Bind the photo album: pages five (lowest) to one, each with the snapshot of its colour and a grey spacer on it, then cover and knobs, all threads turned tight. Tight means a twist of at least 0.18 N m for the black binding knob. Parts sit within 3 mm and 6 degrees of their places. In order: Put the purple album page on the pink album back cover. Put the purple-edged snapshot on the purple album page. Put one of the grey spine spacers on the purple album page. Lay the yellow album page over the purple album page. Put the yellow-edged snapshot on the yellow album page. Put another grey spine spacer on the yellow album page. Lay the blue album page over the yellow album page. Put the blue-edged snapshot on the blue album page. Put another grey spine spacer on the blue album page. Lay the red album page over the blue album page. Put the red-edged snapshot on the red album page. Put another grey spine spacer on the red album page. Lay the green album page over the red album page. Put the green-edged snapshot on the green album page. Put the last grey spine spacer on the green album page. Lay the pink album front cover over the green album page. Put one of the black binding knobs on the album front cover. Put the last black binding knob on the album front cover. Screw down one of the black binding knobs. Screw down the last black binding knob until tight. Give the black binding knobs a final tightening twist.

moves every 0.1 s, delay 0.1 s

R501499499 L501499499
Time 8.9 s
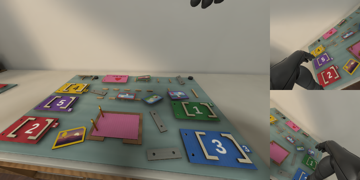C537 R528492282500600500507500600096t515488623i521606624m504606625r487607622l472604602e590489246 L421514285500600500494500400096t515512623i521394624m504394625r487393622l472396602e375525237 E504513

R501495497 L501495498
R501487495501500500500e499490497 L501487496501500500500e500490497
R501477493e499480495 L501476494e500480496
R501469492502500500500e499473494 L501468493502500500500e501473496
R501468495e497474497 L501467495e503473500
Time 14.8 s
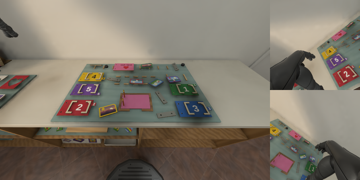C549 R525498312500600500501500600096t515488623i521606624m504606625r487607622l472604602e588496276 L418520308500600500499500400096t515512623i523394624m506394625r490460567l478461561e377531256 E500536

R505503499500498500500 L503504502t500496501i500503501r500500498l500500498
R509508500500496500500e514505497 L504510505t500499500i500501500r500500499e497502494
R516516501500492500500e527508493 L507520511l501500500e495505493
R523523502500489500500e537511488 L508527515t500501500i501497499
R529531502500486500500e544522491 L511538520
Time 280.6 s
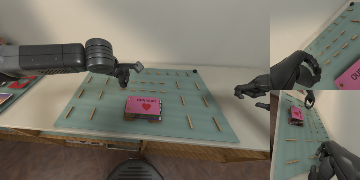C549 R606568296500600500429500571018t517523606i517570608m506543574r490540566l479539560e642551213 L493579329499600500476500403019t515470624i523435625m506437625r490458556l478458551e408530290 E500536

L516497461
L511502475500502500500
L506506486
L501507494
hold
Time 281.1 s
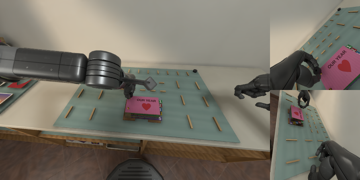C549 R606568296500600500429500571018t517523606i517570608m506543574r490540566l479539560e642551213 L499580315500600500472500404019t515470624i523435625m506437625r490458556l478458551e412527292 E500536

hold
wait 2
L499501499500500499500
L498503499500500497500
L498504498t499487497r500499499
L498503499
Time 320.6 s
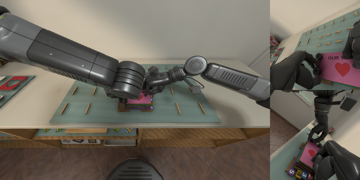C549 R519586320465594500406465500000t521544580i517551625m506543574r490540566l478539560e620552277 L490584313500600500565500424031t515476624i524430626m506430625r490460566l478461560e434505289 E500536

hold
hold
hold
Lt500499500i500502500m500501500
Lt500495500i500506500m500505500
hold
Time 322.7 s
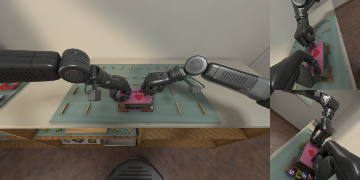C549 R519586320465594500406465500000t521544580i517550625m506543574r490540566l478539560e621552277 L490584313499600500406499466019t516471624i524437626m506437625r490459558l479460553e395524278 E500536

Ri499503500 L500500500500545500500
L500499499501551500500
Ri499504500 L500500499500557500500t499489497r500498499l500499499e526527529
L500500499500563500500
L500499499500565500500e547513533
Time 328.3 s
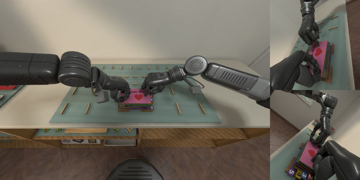C549 R519586320465594500406465500000t521544580i517550625m506543574r490540566l478539560e621552277 L490584313500600500417500444020t515471625i524436625m506436625r490460559l479461553e396522277 E500536

L500499500501542500500
L500499500501544500500r499499499l500499499
L501500500500549500500e516526523
L501500500500555500500
L501499500500561500500r500498499l500499500e536519532
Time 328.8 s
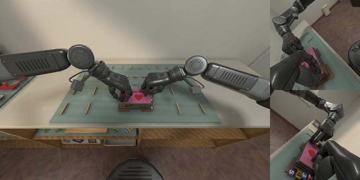C549 R519586320465594500406465500000t521544580i517550625m506543574r490540566l478539560e621552277 L490584313500600500401500514020t516470625i524436625m506436626r490458557l478459551e397533283 E500536

L501500499500565500500
Ri499503500 L501499499500565501500e552508532
L501499499500565501500
L501499499500556501500
L501500498500546501500t499490497e538501514
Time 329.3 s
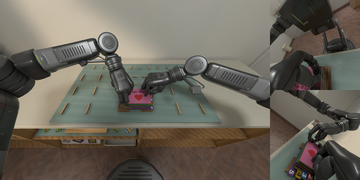C549 R519586320465594500406465500000t521544580i517550625m506543574r490540566l478539560e621552277 L490584313501600500461500592020t516470625i524436626m506436626r490457556l478458551e416539296 E500536

L500499499500528501500t500496499i499502499m500502499
L500499499t500501500i500499500m500499500
L500499499500493501500m500498500
L500499499501478501500t499501500i500498500m500498500
Ri499503500 L499499499500460501500t499502500i500497500m500497500e468499488
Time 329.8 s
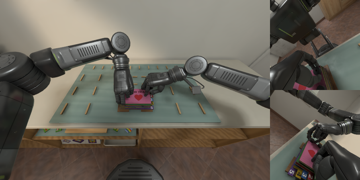C549 R519586320465594500406465500000t521544580i517551625m506543574r490540566l478539560e621552277 L490584313501600500480500598023t517472625i524434626m506434626r490457556l478458551e423540299 E500536

L499499499500447501500t499505500i500496500m500496500
L498499499500439500500r500500503l500500503e450494475
L498499499500436500500r500502506l501502505
L498499500500436500500t500500499r500504505l501503504e455486468
L499499499500438500500i499500500r500502505l501502504
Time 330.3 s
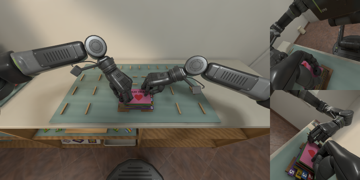C549 R519586320465594500406465500000t521544580i517551625m506543574r490540566l478539560e621552277 L490584313499600500408499540032t515477625i524430626m506430626r490459561l479460555e403536288 E500536

L500499499501443499500r500501504l500501504e474473471
L500499498501450499500r500499503l500500503
L500498499501456499500r500500502e495461479
L500498499500458500500
L500498499500459500500
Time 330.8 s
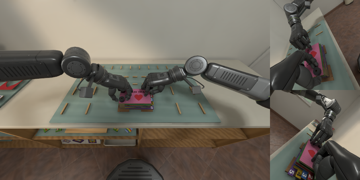C549 R519586320465594500406465500000t521544580i517551625m506543574r490540566l478539560e621552277 L490584313500600500408500460031t516476624i523430626m506430626r490460566l478461559e396521277 E500536

L500500499500460500500e512475496
L500500499500457500500e511494507
L500499500500453500500
L500498500500449499500
L501498500500444500500
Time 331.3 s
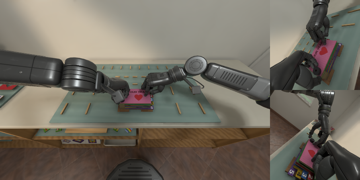C549 R519586320465594500406465500000t521544580i517551625m506543574r490540566l478539560e621552277 L490584313500600499458499409031t516476624i523430626m507430625r490460566l478461559e404514280 E500536

L500499500500438500500
L499500501500436500500m499498500e564480520
L499500500500436500500
L499499499500445501500e555488511
L500499498499458501500
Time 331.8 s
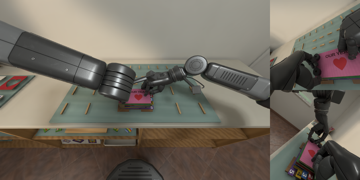C549 R519586320465594500406465500000t521544580i517551625m506543574r490540566l478539560e621552277 L490584313501600500546500411031t516476624i523430626m506430625r490460566l478461559e425506287 E500536

L499499499499476500500
L499500499
Ri500501500 L499500499500498500500
hold
L500499499
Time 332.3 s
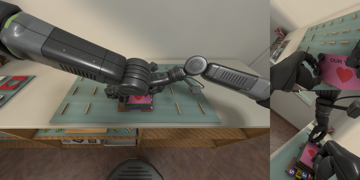C549 R519586320465594500406465500000t521544580i517551625m506543574r490540566l478539560e621552277 L490584313500600500570500429031t516476624i523430626m506430625r490460566l478461559e436505289 E500536

Lt499496500i500506500m500505500
hold
Li500506500m500505500
Lt500497501i500506500m500505500
L499499499500507500500t500497500i500501499m500505500
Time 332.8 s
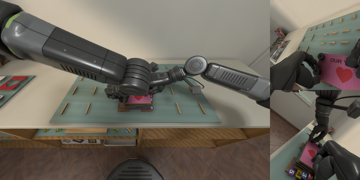C549 R519586320465594500406465500000t521544580i517551625m506543574r490540566l478539560e621552277 L490584313500600500570500429022t515473624i524436626m506435625r490460566l478461559e436505289 E500536

L500500499500520500500t500498499i500502499m500501499
L500500499500536500500t501494498i499504498m500502498r500500499l501500499
L499500500500551499500t500493498i499505499r500500497l501500497e453509490
L499499500500559499500t500494499m500503499
L499499499500563499500r500500497l501500497e435521481
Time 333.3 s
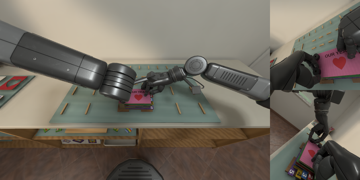C549 R519586320465594500406465500000t521544580i517551625m506543574r490540566l478539560e621552277 L490584313500600499526499403020t515472624i523437625m506436625r490460564l479461557e425506287 E500536

L499499499501561500500t500493498r500500497
L499499499501556500500t500491498i500505499m500503499l500500498e453519479
L499499500500552500500t500490497i499506498m500504498r500500497l500500498
L500499500500546500500i499506498l500499498
L500500500500542499500t500490497i499507498m500505498r500499497l500499498e483519495
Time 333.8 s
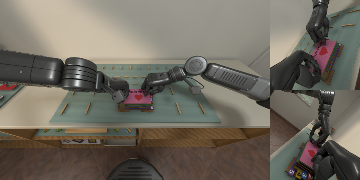C549 R519586320465594500406465500000t521544580i517550625m506543574r490540566l478539560e621552277 L490584313499600500437499422020t515471624i524437625m506436625r490460560l479461554e401515278 E500536

L500499500500539499500m500505499l500499498e489517499
L500499500500539499500
L500499500500541500500r500499499l500499499
L499499500500542500500e503528515
L500499500500547500500
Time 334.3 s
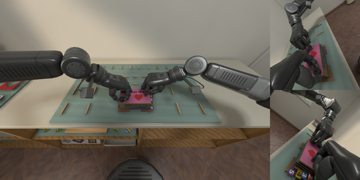C549 R519586320465594500406465500000t521544580i517550625m506543574r490540566l478539560e621552277 L490584313500600500403500477019t516472624i524438625m506437625r490459557l478459551e395526279 E500536

Ri499503500 L500499500500554500500r499499499e522526527
L500500500500561501500
L500499500500564501500e543517534
L501499499499565501500
L500499499499565500500e555506530
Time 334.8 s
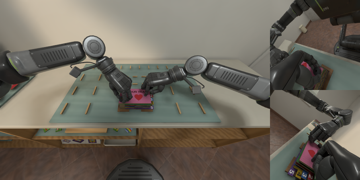C549 R519586320465594500406465500000t521544580i517550625m506543574r490540566l478539560e621552277 L490584313500600501430499572019t516471624i524437626m506437625r490458556l478459551e410538293 E500536

L500500499499559500500t498490498r500499500l500499500
L500499499500550501500
L500499499500533501500t499495499i499504499m500502499e529500510
L500499499500518501500t501500500i500499500m500501500r500501500l500501500
L500499500500499501500m500499500
